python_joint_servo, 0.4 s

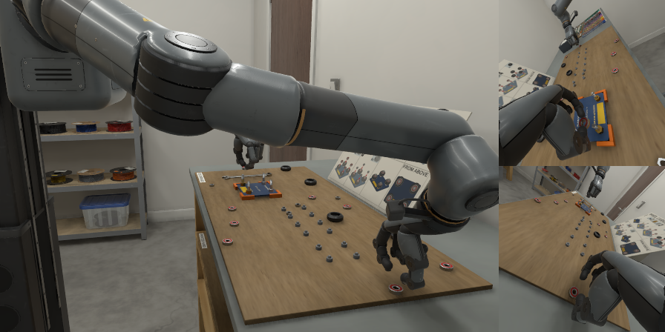R joints 39 54 -39 62 105 -74 -86, 579 -357 934, 0 1 -100, 10 99 1, 15, tips 17 25 107, 26 68 109, 6 44 74, -13 41 66. L joints 3 72 -26 123 80 -47 -30, 446 240 974, 0 -1 -100, -46 89 -1, 7, tips 17 -29 108, 25 -60 109, 6 -45 63, -14 -42 57. Torso joints 809. Base. Camera 243 -835 1243, 19 95 -23, 98 -19 0
right.servo_j([0.672, 0.948, -0.689, 1.077, 1.839, -1.299, -1.508])
right.gripper.move(0.015)
right.move_thumb(0.017, 0.025, 0.107)
right.move_index(0.026, 0.068, 0.109)
right.move_middle(0.006, 0.044, 0.074)
right.move_ring(-0.013, 0.041, 0.066)
left.servo_j([0.047, 1.260, -0.461, 2.149, 1.395, -0.825, -0.528])
left.gripper.move(0.007)
left.move_thumb(0.017, -0.029, 0.108)
left.move_index(0.025, -0.060, 0.109)
left.move_middle(0.006, -0.045, 0.063)
left.move_ring(-0.014, -0.042, 0.057)
torso.move(0.809)
base.move(0.000, 0.000, 0.000)

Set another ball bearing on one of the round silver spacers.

right.servo_j([0.679, 0.910, -0.694, 1.019, 1.824, -1.292, -1.541])
right.move_index(0.025, 0.067, 0.109)
right.move_middle(0.006, 0.044, 0.075)
right.move_ring(-0.013, 0.041, 0.067)
left.servo_j([0.031, 1.256, -0.484, 2.157, 1.348, -0.815, -0.509])
left.gripper.move(0.000)
left.move_thumb(0.018, -0.036, 0.106)
left.move_index(0.024, -0.054, 0.106)
left.move_ring(-0.013, -0.042, 0.057)
